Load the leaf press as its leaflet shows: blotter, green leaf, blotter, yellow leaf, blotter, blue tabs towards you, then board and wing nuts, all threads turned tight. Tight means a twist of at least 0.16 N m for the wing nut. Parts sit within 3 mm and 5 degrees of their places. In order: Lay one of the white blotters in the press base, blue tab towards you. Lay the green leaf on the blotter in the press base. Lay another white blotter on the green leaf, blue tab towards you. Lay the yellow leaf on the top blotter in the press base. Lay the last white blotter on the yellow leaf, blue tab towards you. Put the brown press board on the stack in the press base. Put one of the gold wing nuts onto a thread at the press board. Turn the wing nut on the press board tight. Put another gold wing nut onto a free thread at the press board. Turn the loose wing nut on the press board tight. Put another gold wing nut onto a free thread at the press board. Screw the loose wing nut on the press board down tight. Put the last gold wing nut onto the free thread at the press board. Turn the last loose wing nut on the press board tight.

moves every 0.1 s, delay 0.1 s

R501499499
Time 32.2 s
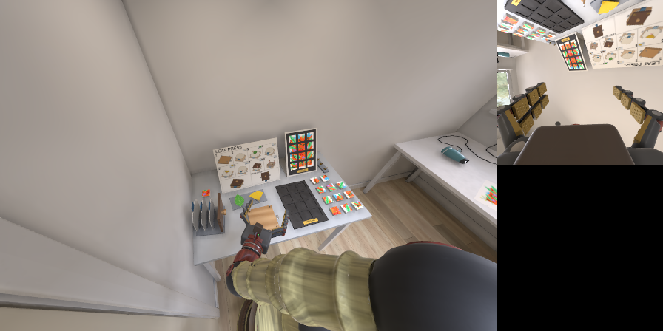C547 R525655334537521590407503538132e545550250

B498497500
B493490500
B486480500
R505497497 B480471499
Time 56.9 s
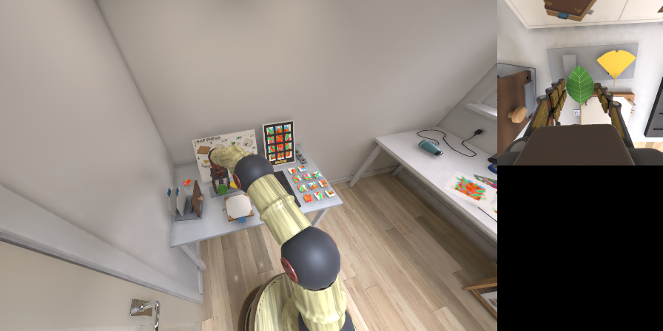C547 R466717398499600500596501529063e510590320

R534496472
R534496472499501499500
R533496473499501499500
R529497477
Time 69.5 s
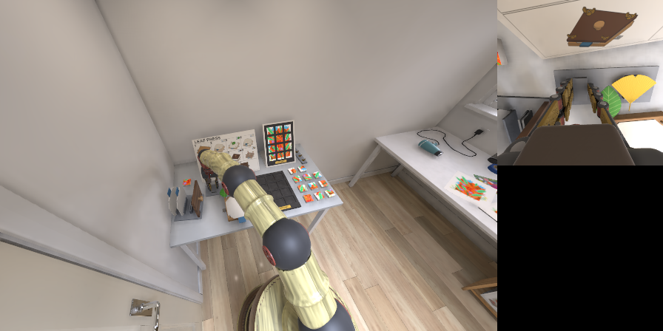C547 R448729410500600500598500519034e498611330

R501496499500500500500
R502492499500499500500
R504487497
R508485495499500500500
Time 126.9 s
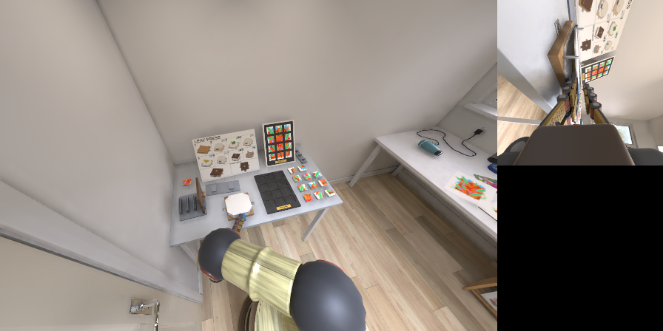C547 R494722354533510594497401512013e489613279

R503499495499500500500
R504499491498500499500
R505498487497500499500
R505498485497500499500
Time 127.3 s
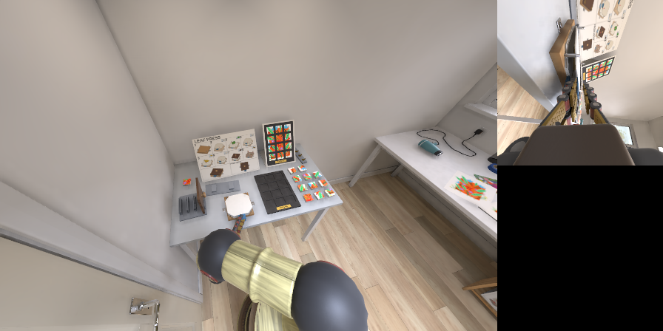C547 R495722352533511594497401513013e489612278

R505497485498500500500
R505498485498500500500
R505497485498500500500
R505497485498500499500
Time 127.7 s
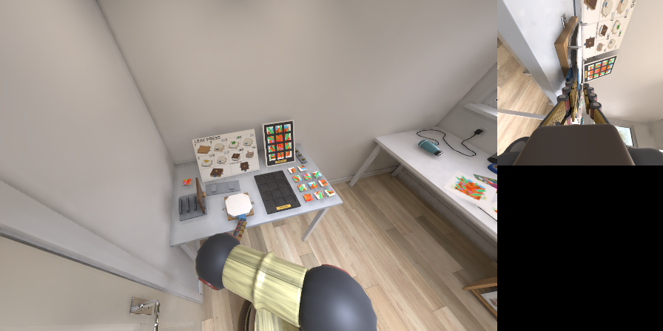C547 R496722346533514593496401517013e490609274

R503497491
hold
R501499499
hold
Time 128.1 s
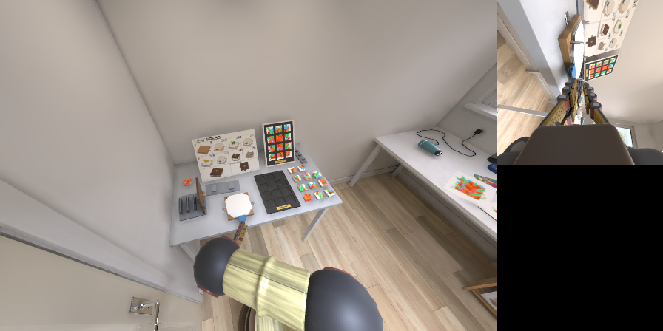C547 R497722343533516593495402519013e490608272

R501498499499501501539
R497496500498502504500
R492494502496503509500
R485491504492506517500
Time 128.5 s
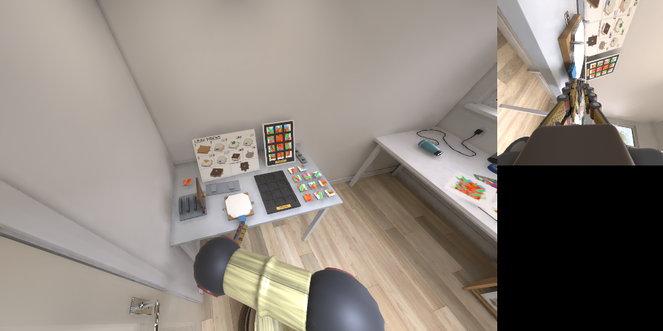C547 R497721342534518592497402520013e490606272

R480488505488509525500
R478486505486513532500
R479487505485516535500
R479486506485518536500
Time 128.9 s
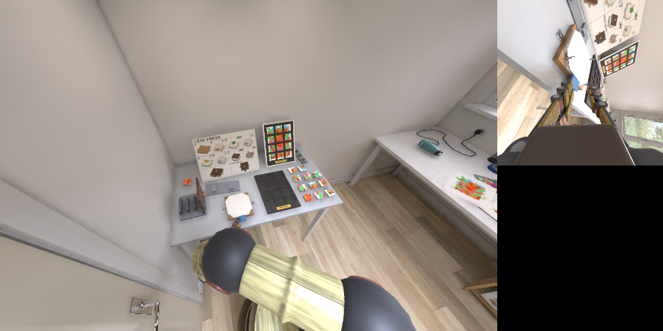C547 R489718344535543583533411532034e499590271

R480486507486519535500
R480486509487520535500
R481487511487522535500
R483488514487523534500
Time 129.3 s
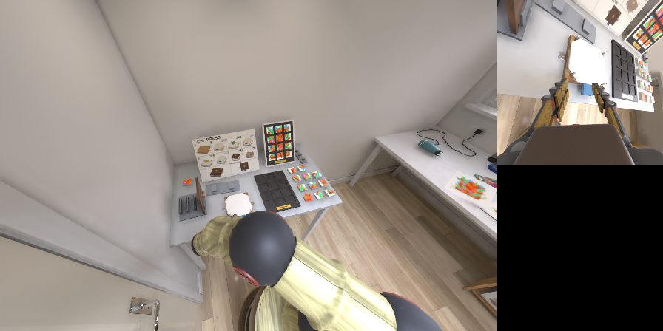C547 R480713347524574563580448530052e512575272

R485489517487524533500
R486492519486525532500
R487493521487525529500
R490495520488522524500
